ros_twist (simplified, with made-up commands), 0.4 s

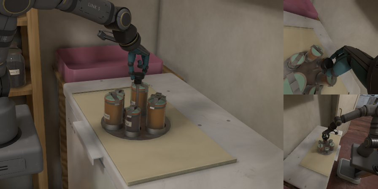R 499 57 178, -1 0 -100, 93 36 -1, 20, tips 12 17 105, 13 62 105, 5 36 55. Base. Camera 71 -927 562, 38 84 -39, 92 -39 5

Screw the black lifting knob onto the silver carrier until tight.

twist: {linear: {x: -0.001, y: 0.000, z: 0.001}, angular: {x: 0.00, y: -0.01, z: -1.83}}
gripper: {position: 0.005}
thumb: {thumb_x: 0.000, thumb_y: 0.000, thumb_z: 0.000}
index: {index_x: 0.000, index_y: 0.000, index_z: 0.000}
middle: {middle_x: 0.000, middle_y: 0.001, middle_z: -0.004}
cmd_vel: {linear: {x: 0.000, y: 0.000}, angular: {z: 0.000}}
